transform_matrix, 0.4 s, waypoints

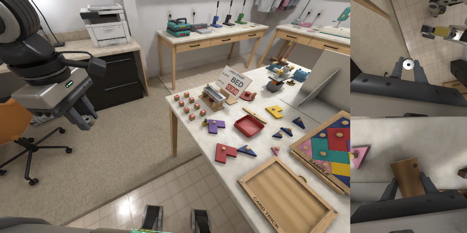R 289 -737 36, 0 -1 -100, -68 74 0, 58. L 298 239 223, 0 0 -100, -100 0 0, 27. Base. Head 4 48. Camera 119 5 454, 67 5 -74, 7 -100 0
right matrix: -0.737 -0.676 -0.003 0.289 -0.676 0.737 -0.005 -0.737 0.006 -0.002 -1.000 0.036; gripper: 0.058
left matrix: -0.003 -1.000 0.000 0.298 -1.000 0.003 -0.004 0.239 0.004 0.000 -1.000 0.223; gripper: 0.027
base: 0.000 0.000 0.000
head: 0.071 0.837

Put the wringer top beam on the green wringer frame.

right matrix: -0.829 -0.559 0.001 0.283 -0.559 0.829 -0.003 -0.739 0.001 -0.003 -1.000 0.128; gripper: 0.048
left matrix: -0.003 -1.000 0.000 0.298 -1.000 0.003 -0.005 0.239 0.005 0.000 -1.000 0.223; gripper: 0.000
